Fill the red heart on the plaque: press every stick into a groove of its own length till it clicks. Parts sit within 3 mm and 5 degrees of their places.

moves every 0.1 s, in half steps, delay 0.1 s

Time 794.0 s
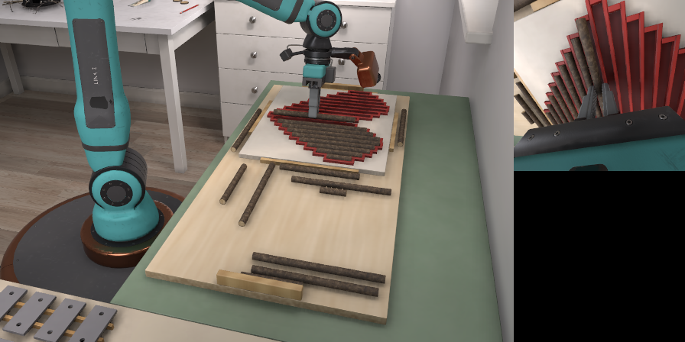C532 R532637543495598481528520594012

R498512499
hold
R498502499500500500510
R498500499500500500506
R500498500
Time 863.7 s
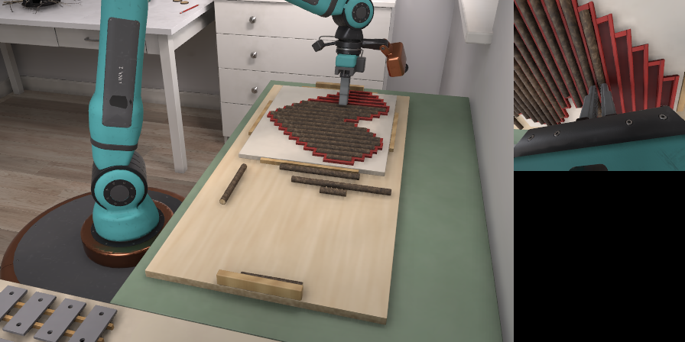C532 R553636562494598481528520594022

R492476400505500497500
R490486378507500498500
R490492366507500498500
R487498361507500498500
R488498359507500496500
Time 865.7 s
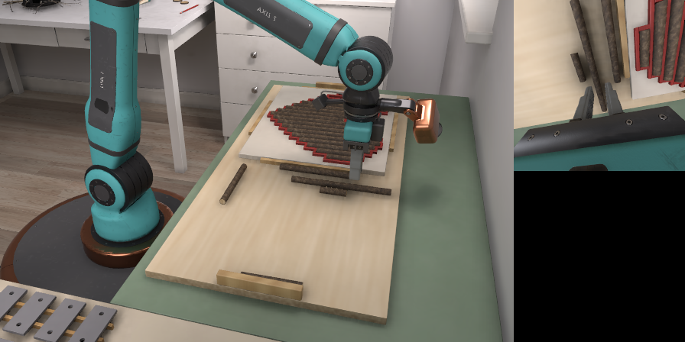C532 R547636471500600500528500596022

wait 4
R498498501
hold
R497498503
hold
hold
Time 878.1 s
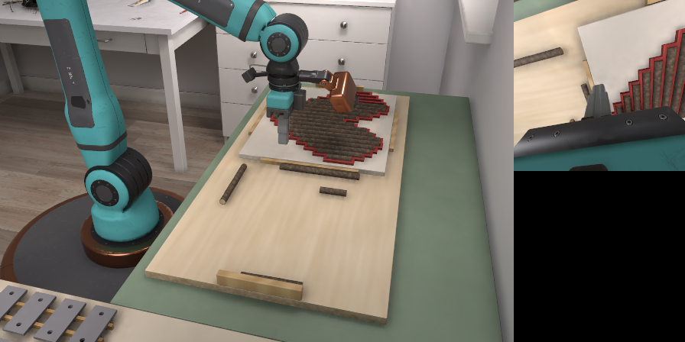C532 R509633499500600499529501596000

R479520471
R489520486
R495516494
R496510499
hold
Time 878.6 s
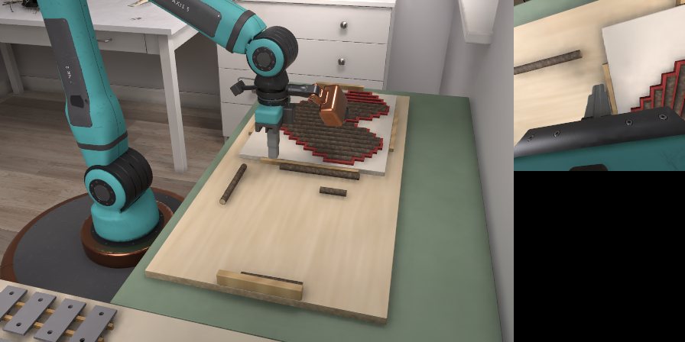C532 R505637494500600500529500596000

R498502501
hold
hold
R500498500
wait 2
R498510501
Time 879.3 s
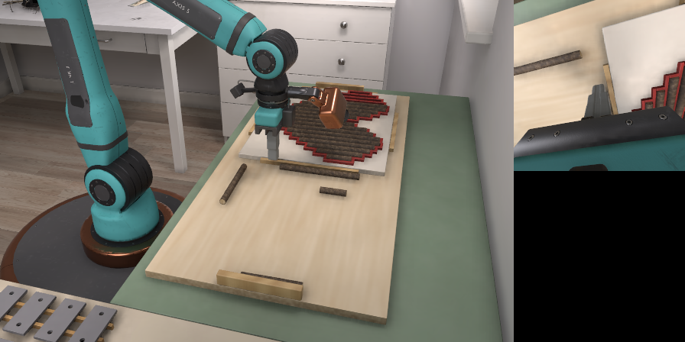C532 R506638494500600500529500596000

R498520501
R498528501
R498528501
R498520499
R500512500
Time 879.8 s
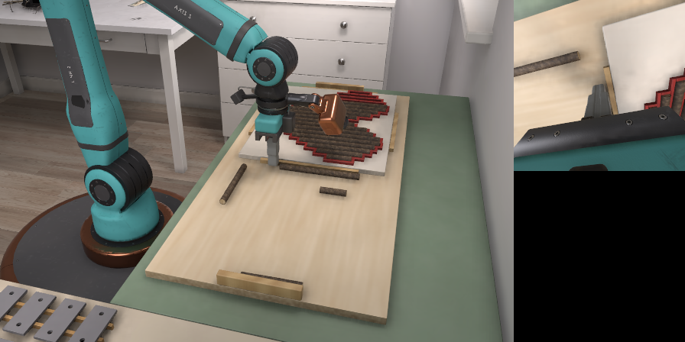C532 R505642494500600500529500596000

R502504499
R507500498
R516498496
R525498493
R534498489
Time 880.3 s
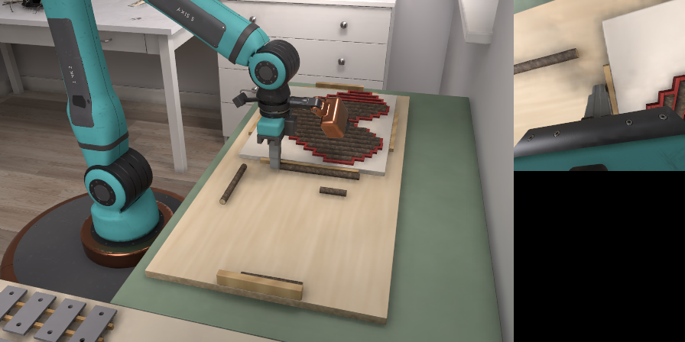C532 R507643494500600500529500596000

R543498488
R548498485
R553498484
R555498483
R555498485
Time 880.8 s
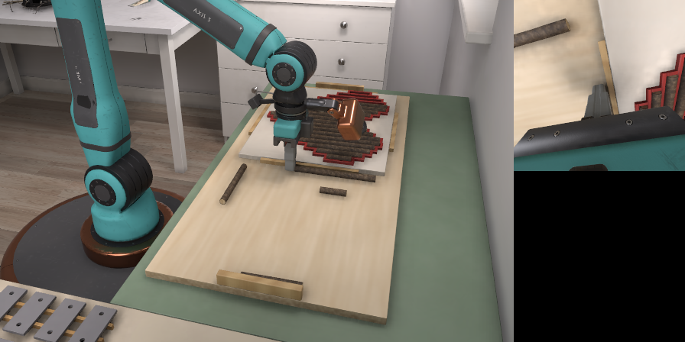C532 R516643491500600500529500596000

R555498485
R550498486
R546498487
R539498489
R529498492
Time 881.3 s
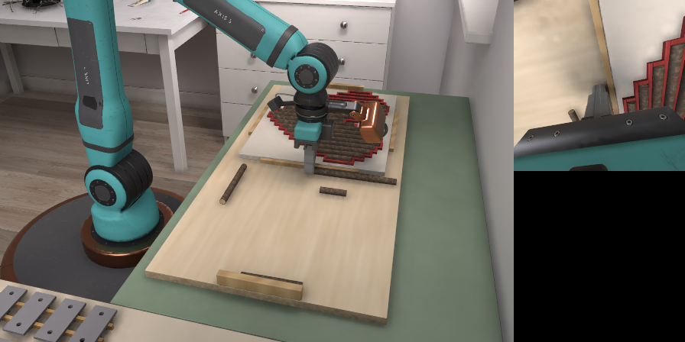C532 R526643488500600500529500596000

R520498496
hold
R502496499
R500484500
R498472501
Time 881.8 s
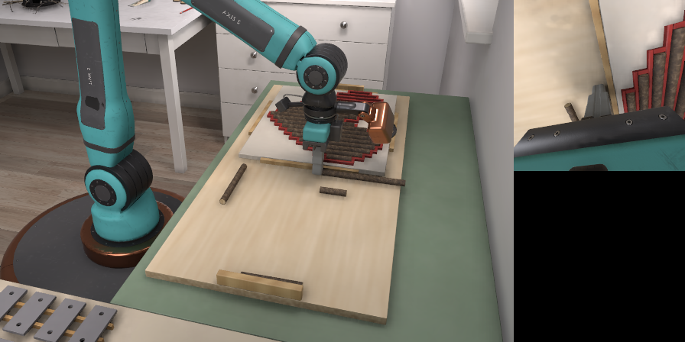C532 R529643487500600500529500596000

R498466501
R497466503
R498476501
hold
hold
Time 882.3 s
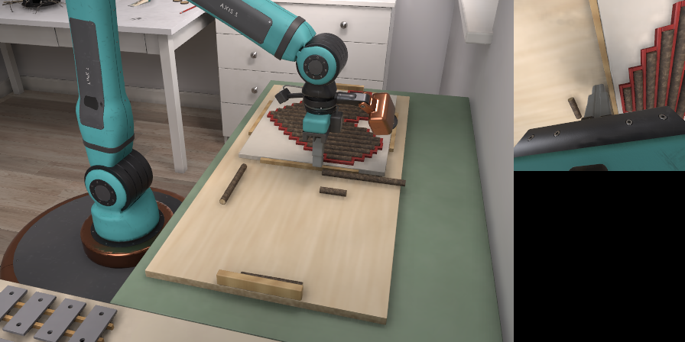C532 R529638487500600500529500596000

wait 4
R497496503
hold
hold
R499494502
R504490501
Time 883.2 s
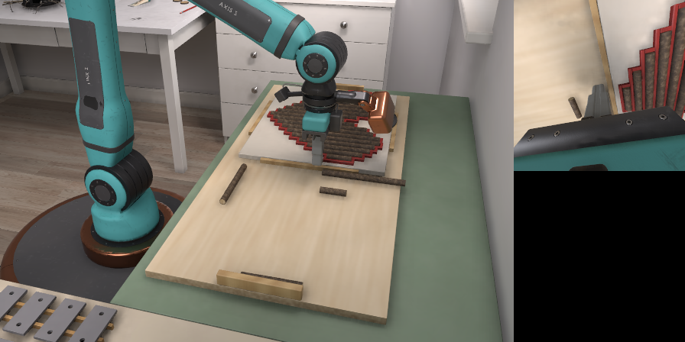C532 R529638487500600500529500596000

R518482497
R534476489500500500522
R562472481
R585476475
R598488473
